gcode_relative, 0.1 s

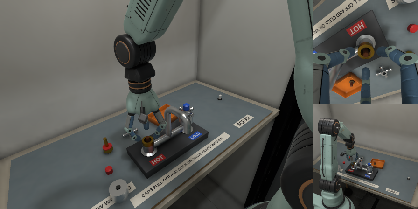R 352 71 124, 0 0 -100, 86 50 0, 46, tips 0 -31 147, 27 16 147, -27 16 146. Base. Camera -1 254 456, 72 -47 -51, -58 -81 -8

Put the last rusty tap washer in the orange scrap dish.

G91 G1 X-1.4 Y0.8 Z-2.0 A0.0 B0.0 C0.0 S39.4
M100 (thumb) 0.0 5.0 0.8
M100 (index) -4.9 -3.0 0.0
M100 (middle) 4.4 -2.2 0.4
